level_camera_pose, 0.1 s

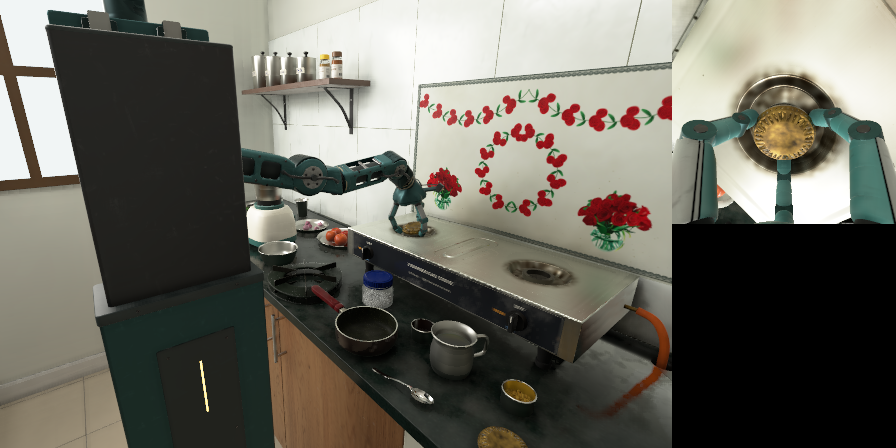R 244 341 1047, 21 97 13, -59 23 -77, 67, tips 0 -42 152, 36 21 152, -36 21 152. Base. Camera 503, 0 30 95, 100 0 0
R561585512521597513441523423067t500500500i500500500m500500500 B500500500

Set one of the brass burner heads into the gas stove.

R561585512521597513441523423052t500506498i492494498m507495498
